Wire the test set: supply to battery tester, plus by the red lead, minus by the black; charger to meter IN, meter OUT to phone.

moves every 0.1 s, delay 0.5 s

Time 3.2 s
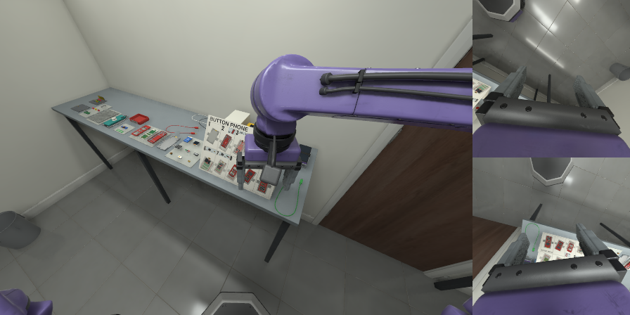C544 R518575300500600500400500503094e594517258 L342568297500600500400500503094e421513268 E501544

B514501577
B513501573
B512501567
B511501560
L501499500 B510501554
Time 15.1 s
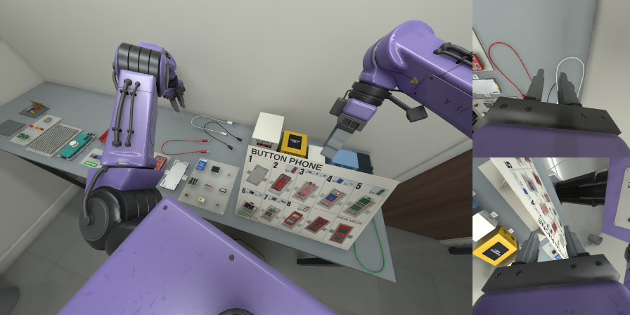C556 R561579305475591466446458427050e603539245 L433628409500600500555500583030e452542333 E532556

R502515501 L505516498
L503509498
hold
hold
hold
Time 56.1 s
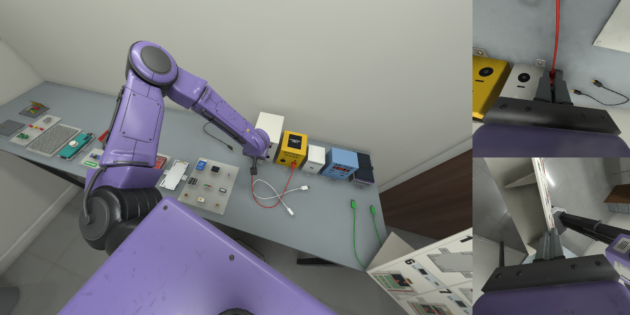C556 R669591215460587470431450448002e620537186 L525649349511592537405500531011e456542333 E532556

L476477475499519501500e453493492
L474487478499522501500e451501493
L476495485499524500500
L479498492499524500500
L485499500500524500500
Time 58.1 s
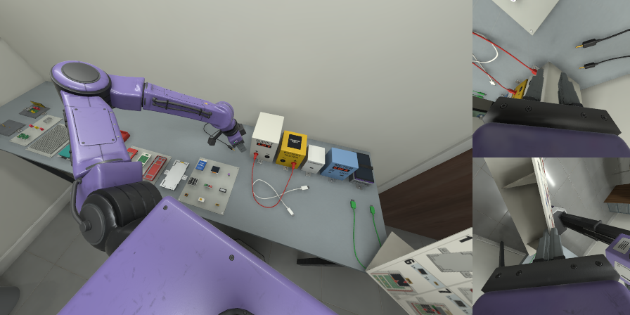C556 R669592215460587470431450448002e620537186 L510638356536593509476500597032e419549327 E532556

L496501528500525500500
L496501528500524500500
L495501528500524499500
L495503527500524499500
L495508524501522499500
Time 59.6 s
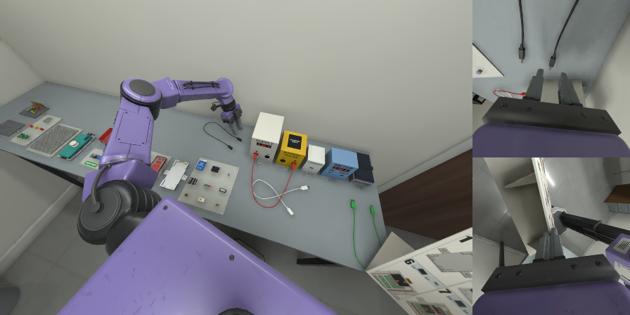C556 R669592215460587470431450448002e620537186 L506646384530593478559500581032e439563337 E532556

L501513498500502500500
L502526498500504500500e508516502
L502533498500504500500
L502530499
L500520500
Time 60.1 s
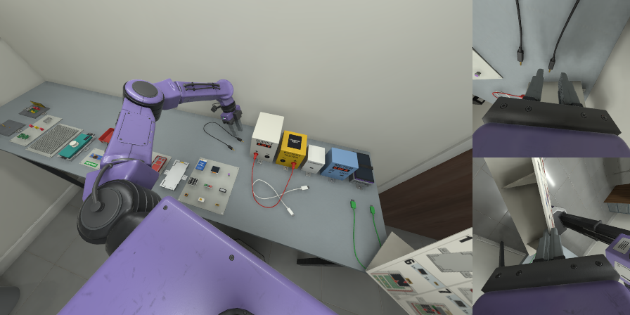C556 R669592215460587470431450448002e620537186 L506647385530593478559500581032e440564337 E532556

L500510499
hold
hold
hold
L499500501500501500468
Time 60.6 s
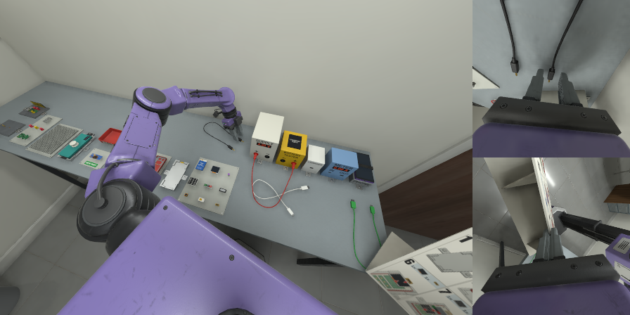C556 R669592215460587470431450448002e620537186 L506656384529593476562500578032e442569337 E532556

hold
hold
hold
L500500499
hold
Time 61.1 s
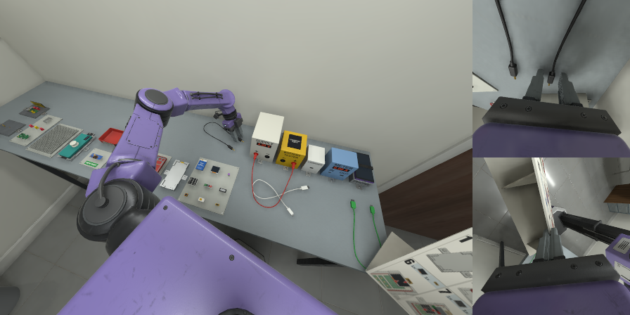C556 R669592215460587470431450448002e620537186 L507658384529593477562500578032e443571338 E532556

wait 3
Le497504499
hold
L499499500e494510499
L500488500e492499498
L500473500
L500453501
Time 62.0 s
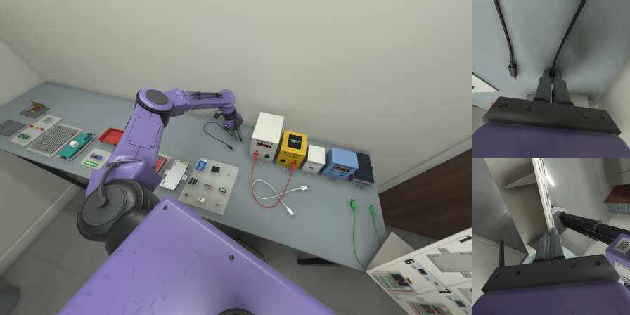C556 R669592215460587470431450448002e620537186 L507658384529593476563500578011e444571338 E532556

L499440500
L500432499
L499429499
L500429499500499500500
L501429499e492476495
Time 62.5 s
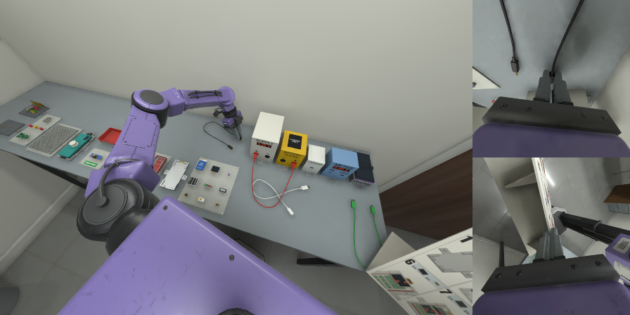C556 R669591215460587470431450448002e620537186 L507655384529593477563500578011e441571337 E532556

L508434494499494500500
L517440489499488500500
L525454483499482500500
L531466480500479500500
L534477478500477500500
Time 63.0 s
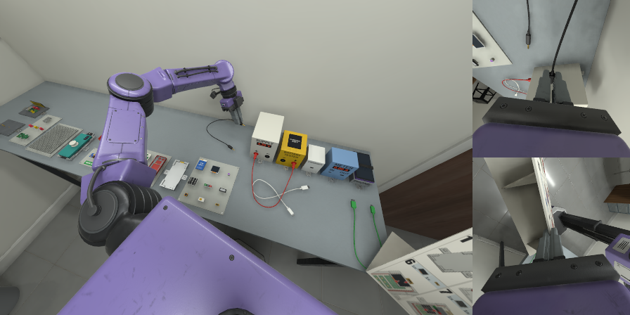C556 R669591215460587470431450448002e620537186 L507625384529593477562499578011e436559336 E532556

L534481478500476500500
L534485476500475499500
L534488474500475499500e504485496
L535494471500475499500
L535500469500476500500
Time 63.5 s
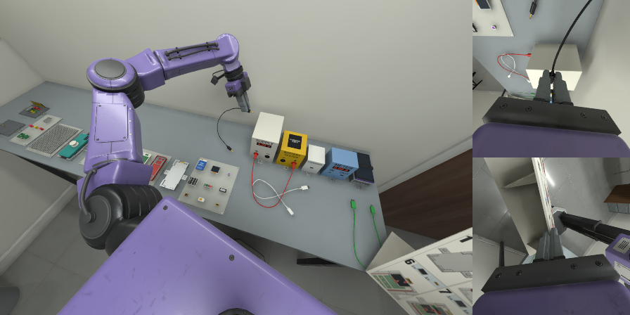C556 R669591215460587470431450448002e620537186 L515605379533593483545500589011e433550333 E532556

L535507466500476500500
L535513463500476500500
L535519460500475499500
L535523457500475499500e533477493
L535525456500475499500
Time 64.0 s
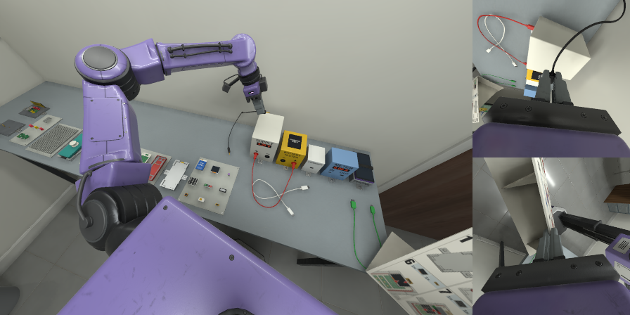C556 R669591215460587470431450448002e620537186 L529600368537593496512499599011e434543331 E532556

L535527455499475500500
L536527455499476500500
L535528455500476500500e563476475
L531527457500475499500
L527528459500475499500
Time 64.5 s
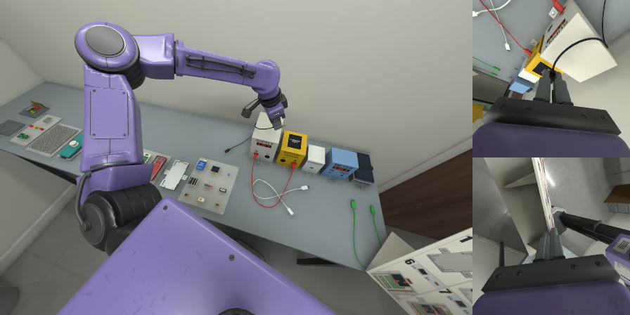C556 R669591215460587470431450448002e620537186 L544606353536593509477499597011e444533329 E532556

L518528464500475499500
L510529468500475500500
L500529475500475500500e544493464
L491530480500475500500e535497470
L481530485500475499500e528499474
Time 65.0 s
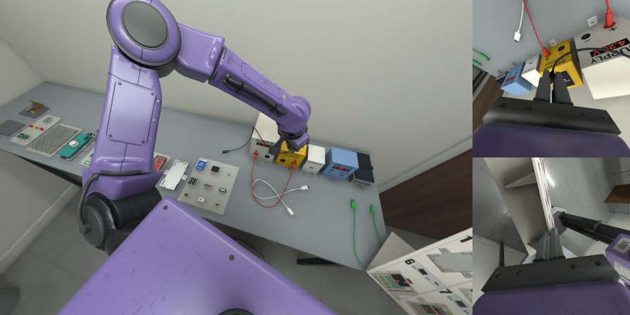C556 R669591215460587470431450448002e620537186 L556617336531593520449499586011e467523320 E532556

L474531489500476499500
L471533496500476500500
L473537504500478500500e522513492
L484537516500483500500e514524515
L496534527e506531531
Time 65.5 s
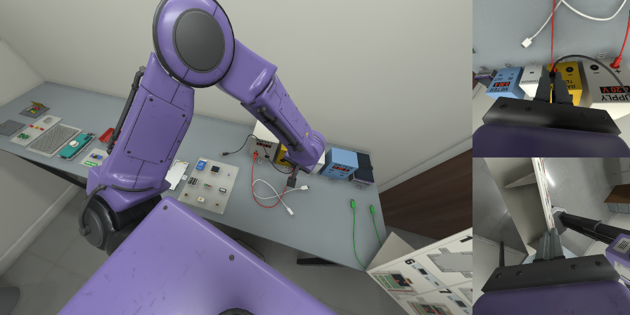C556 R669591215460587470431450448002e620537187 L560630323522593530420499560011e487519305 E532556

L504525532e501529531
L506515530
L505506520
L503501510500500500500
hold
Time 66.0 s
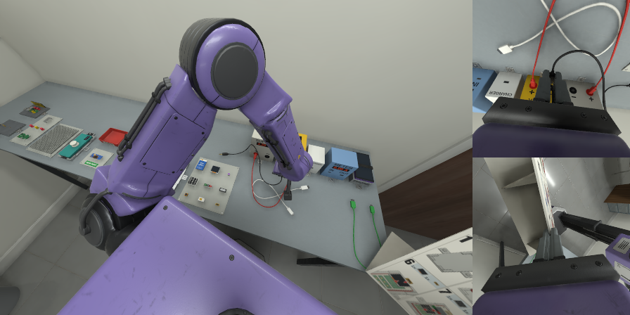C556 R669592215460587470431450448002e620537187 L551644324512593536406500533011e497522300 E532556

hold
hold
hold
L500499504
L501499508
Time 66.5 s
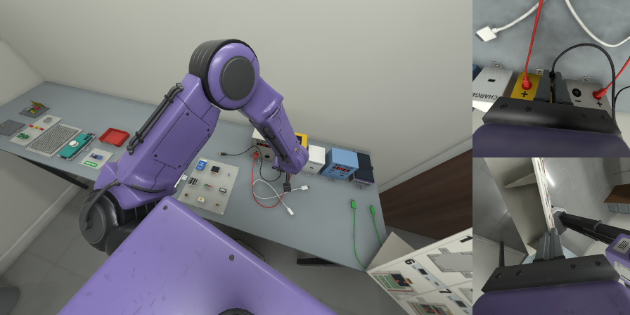C556 R669591215460587470431450448002e620537186 L553649333512593535405500532011e497530308 E532556

L502499510
L502500510
L502500508501500499500
L502500508
L502500507
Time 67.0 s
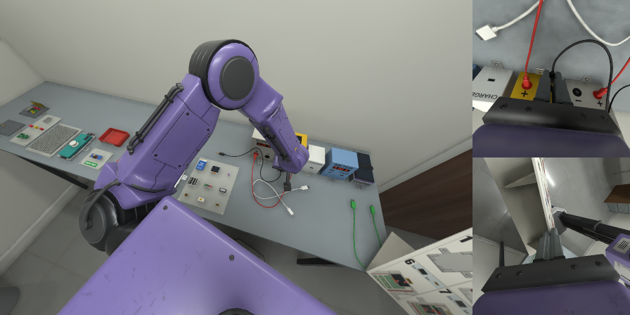C556 R669591215460587470431450448002e620537186 L553649333511593535405500532011e497531308 E532556

L502500508
L502500508
hold
hold
hold
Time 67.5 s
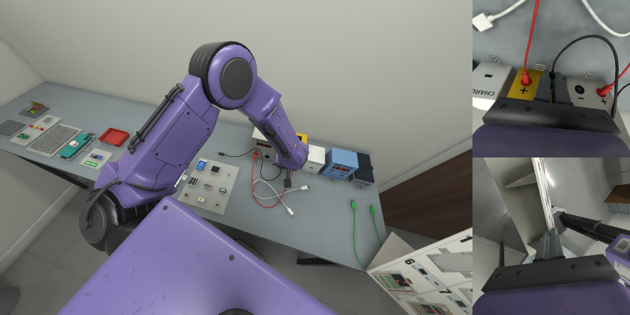C556 R669591215460587470431450448002e620537187 L554649337512593536405500532011e496532310 E532556

hold
L501500506
L502500508501500500500
L503500511
L504500513
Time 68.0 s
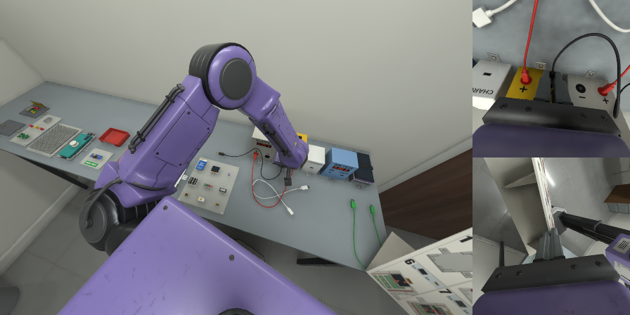C556 R669591215460587470431450448002e620537187 L555649338512593536405500532011e496533311 E532556

L504500515502500499500
L505501517503500499500
L505501517
hold
hold
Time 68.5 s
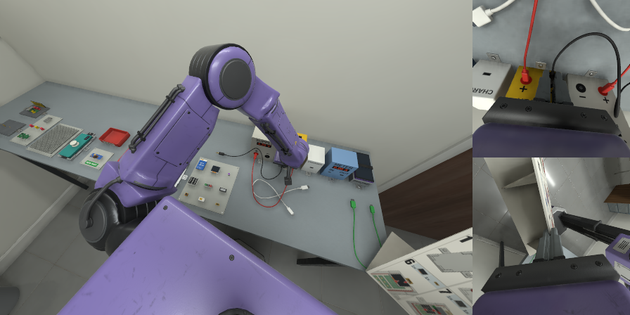C556 R669591215460587470431450448002e620537187 L555649339511593535405500532011e496533312 E532556

hold
hold
L504500515
L504500516
hold
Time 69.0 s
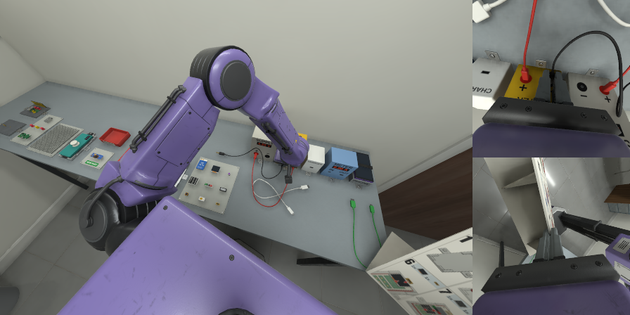C556 R669591215460587470431451447002e620537188 L556649341511593536405499531011e497534314 E532556

hold
hold
L501500507502500499500e500498498
L499500500
L498500498
L499500498501500500500
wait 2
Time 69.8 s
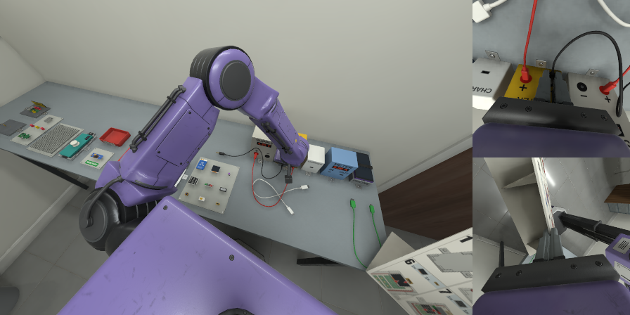C556 R669591215460587470431451447002e621537188 L556649341511593535405500531011e496535314 E532556

hold
hold
L499500499500500500521
L499498499
L498486495
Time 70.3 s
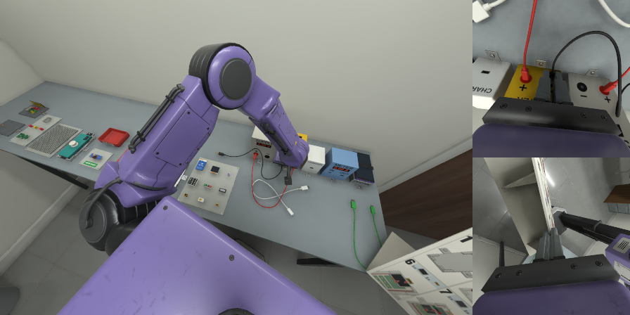C556 R669591215460587470431450448002e620537186 L555649339512592536405500531011e496533311 E532556

L494472491500499500500
L484459487500496500500e477466491
L471453485500492500500
L457455489499487500500
L447463495499482500500
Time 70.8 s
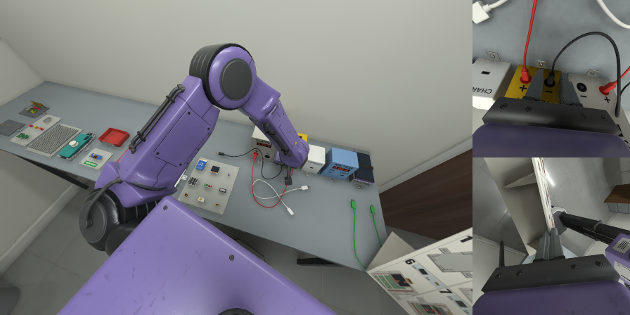C556 R669591215460587470431450448002e620537186 L555649339512592536405500531032e496533311 E532556

L443475503499478500500e466471488
L443485509499476500500e472479491
L445492513500476500500e477485494
L448497515500475501500
L450500516500475501500
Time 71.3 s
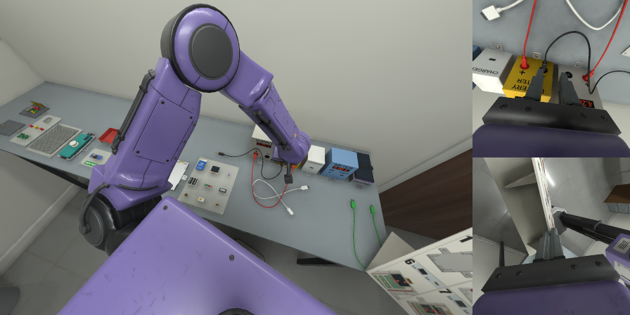C556 R669591215460587470431450448002e620537187 L547635335509592537403500525032e487520307 E532556

L453501517500475501500
L456504517500476500500e490498502
L459505518500476500500
L463508517500476500500
L466510517500476500500
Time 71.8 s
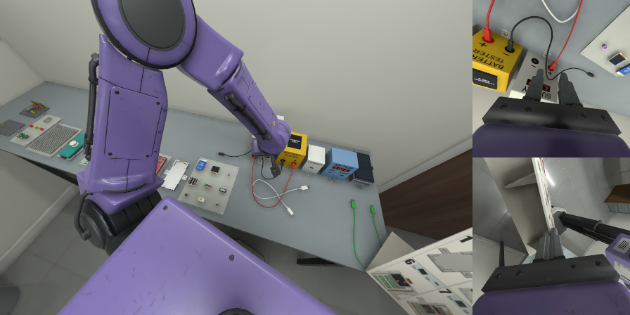C556 R669591215460587470431450448002e620537186 L525628338498593538400501493032e476511303 E532556

L469511517500476500500
L471512517500476501500e502509512
L472512517500476501500
L472513517500476500500
L471513518500476500500
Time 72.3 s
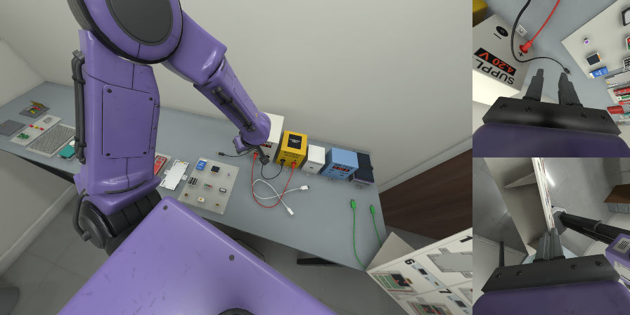C556 R669591215460587470431450448002e620537186 L508629345485593534408500460032e472510303 E532556

L472514517500476500500
L475519515500478500500
L480524513501482500500e505519518
L486525509501488500500
L492522505
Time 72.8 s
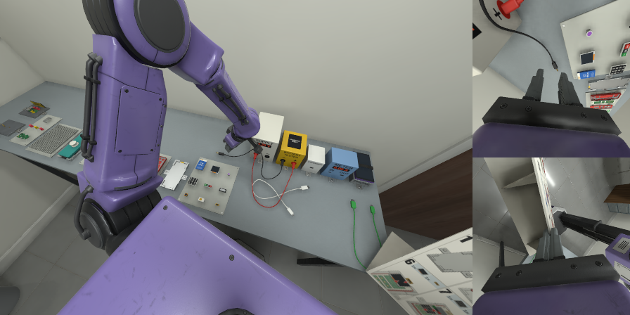C556 R669591215460587470431450448002e620537186 L497633351475593528425500434032e473513308 E532556

L497515501500497500500
L499509500
L500504500
hold
hold
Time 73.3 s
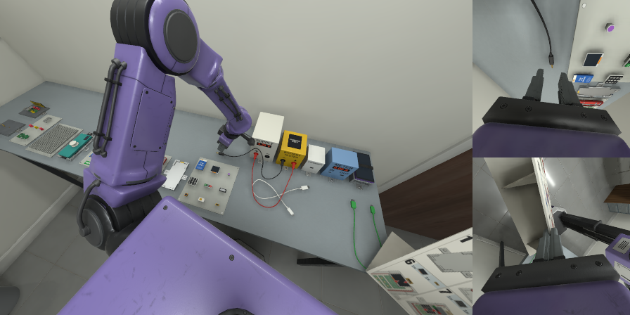C556 R669591215460587470431450448002e620537186 L487642358468593519450500413032e475520315 E532556

hold
L498509501500501500500
L497518501
L497525502
L498527503500501500500
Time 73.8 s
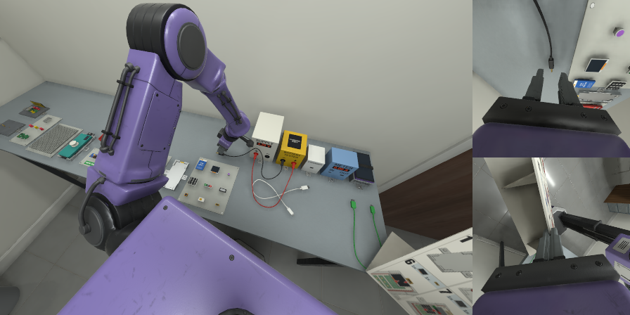C556 R669591215460587470431450448002e620537186 L486646359467593518452500412032e477523316 E532556

L499523502
L499518500
L500510500e502508505
L499505500
hold
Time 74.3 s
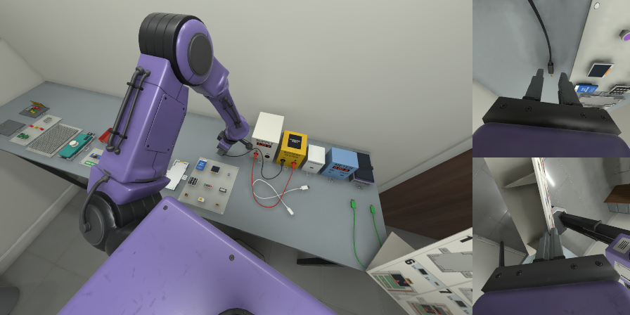C556 R669591215460587470431450448002e620537187 L485651359467593518452500412032e479526318 E532556

hold
hold
L500500500500500500468
hold
hold
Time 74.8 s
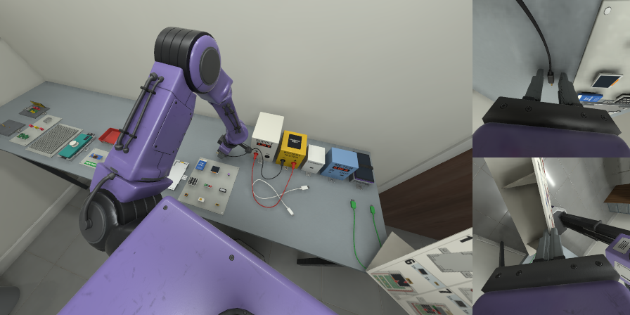C556 R669591215460587470431450448002e620537186 L485658360467593518451500413032e481531320 E532556

hold
hold
hold
L500484499
L502468497500502500500
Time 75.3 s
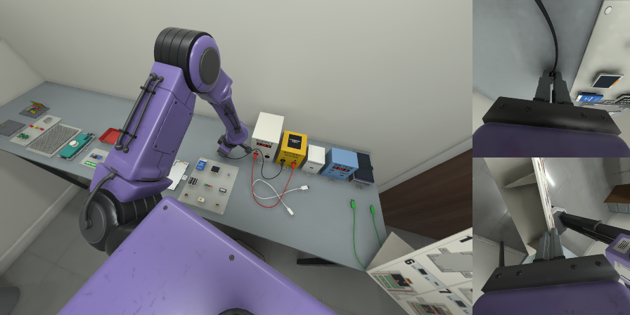C556 R669591215460587470431450448002e620537186 L485658360467593518451500413011e481531321 E532556

L509453489500506500500
L518450479500511500500e486461472
L528459467500517500500e495466469
L536472459500522500500e504474469
L540484455499524500500e512481469
L542489454499525500500e515486470
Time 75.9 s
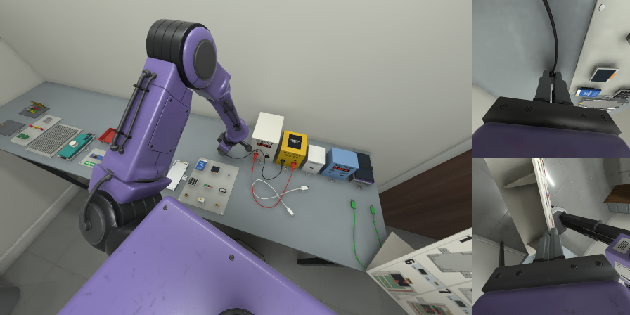C556 R669591215460587470431450448002e620537186 L485652359468593519450500413011e480528319 E532556

L542491456499525500500e514489472
L542493457500526500500e513491475
L541495460500526500500
L541497462500526500500
L541499466499525500500
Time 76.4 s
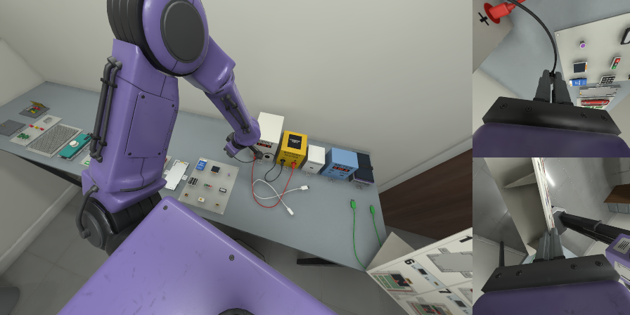C556 R669591215460587470431450448002e620537186 L496639347473593526432501427011e479515307 E532556

L541501468499525499500e513502489
L540503471499525499500e513504492
L539504472500526499500e513505494
L535505477500526500500e512506495
L530505483500526500500
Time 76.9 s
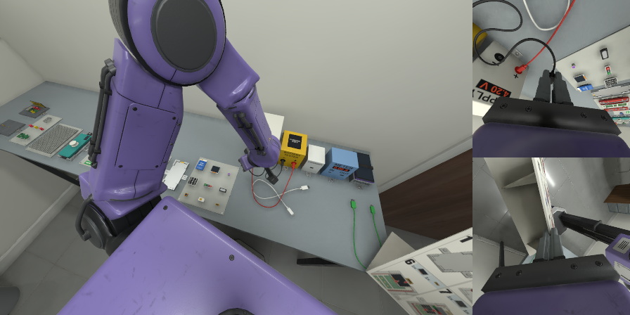C556 R669591215460587470431450448002e620537187 L515636328484592535409500459011e485511296 E532556

L520507496500525500500
L510509510499525499500
L498515528499523499500e497508519
L491520543500521500500e496512527
L493525550500514500500
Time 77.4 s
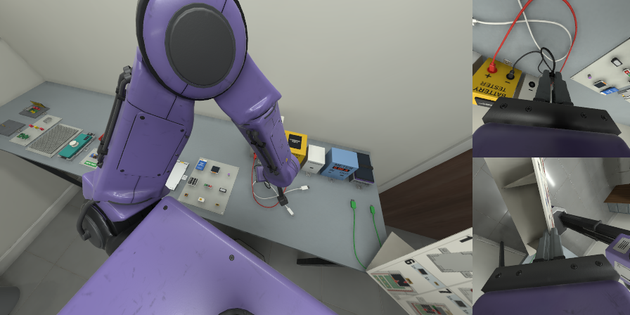C556 R669591215460587470431450448002e620537186 L529637317496593538400500491011e491513292 E532556

L500527548500508500500
L506521540
L507512530
L505504519
hold
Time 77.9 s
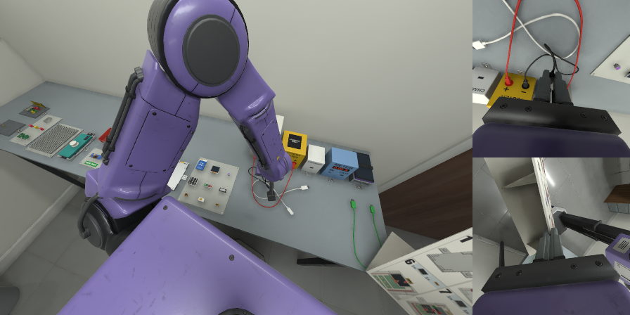C556 R669591215460587470431450448002e620537187 L533643324510593536404500527011e491516296 E532556

hold
hold
L500500500
hold
hold
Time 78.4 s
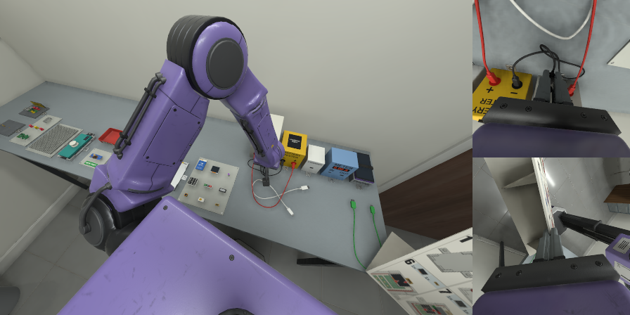C556 R669591215460587470431450448002e620537186 L535649337512593535405500531011e492523306 E532556

hold
L500500503
L502500506501500500500
L502500508
L503500509
L502500508
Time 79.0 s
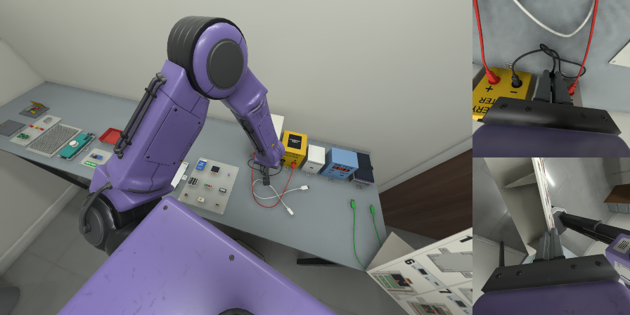C556 R669591215460587470431450448002e620537186 L535649338512593535405500531011e492524307 E532556

L502500508
L502500507501500499500
L502500508
hold
hold
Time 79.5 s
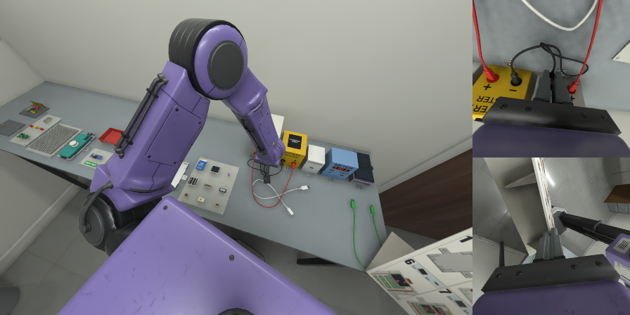C556 R669591215460587470431450448002e620537186 L536649341512593536405500531011e492525307 E532556

hold
hold
L501500505
L502500508e498503505
L503501510501500500500e498504506
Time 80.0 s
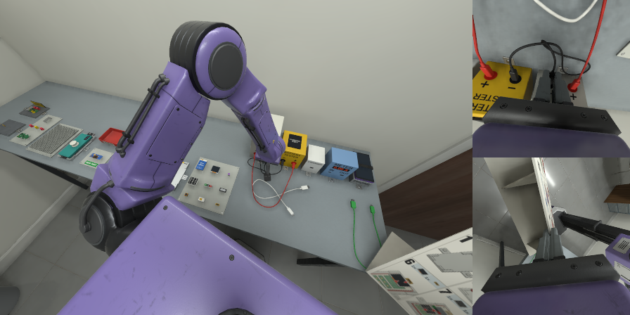C556 R669591215460587470431450448002e620537187 L537649343512592536405500531011e492526309 E532556

L504501512e499504505
L504501514502500499500e501504503
L504501515e501504502
L504501513e501503501
Le502503500
hold
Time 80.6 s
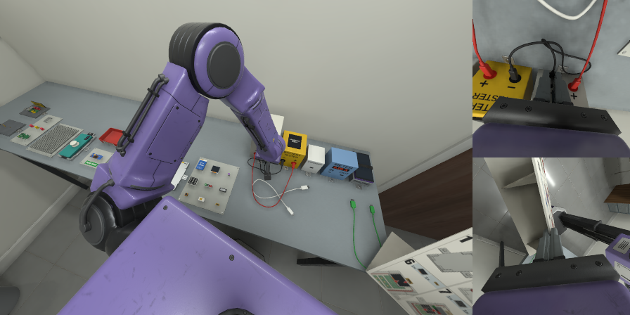C556 R669591215460587470431450448002e620537187 L537650344512592536405500531011e491526311 E532556

hold
L504501514
L504501515
hold
hold
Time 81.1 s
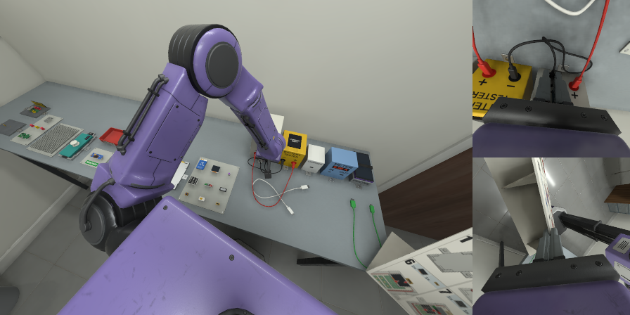C556 R669591215460587470431450447002e620537188 L538649346512593536405500531011e491527313 E532556

hold
L502501507
L499501500502500500500
L499501498
L499500498501500500500
Le499500501
hold
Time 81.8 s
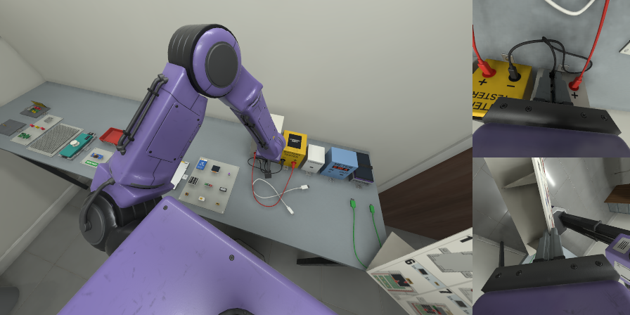C556 R669591215460587470431451447002e620537188 L538649346512593536405500531011e490527313 E532556

hold
hold
hold
L499500499500500500521
L499498499
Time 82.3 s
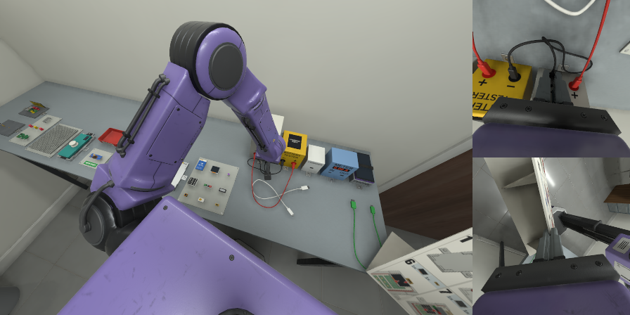C556 R669591215460587470431450448002e620537186 L537649344512592537405500531011e491526309 E532556

L499487498
L497473495
L491459490499502500500
L483453484499504500500e458466492
L473459481499506500500e456467491
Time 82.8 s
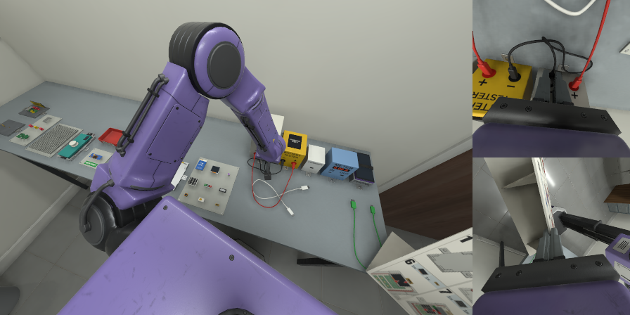C556 R669591215460587470431450448002e620537186 L537649344512592537405500531025e491526309 E532556

L467471480499507500500e459473490
L468483483499506501500
L475490487499505501500
L485495492
hold
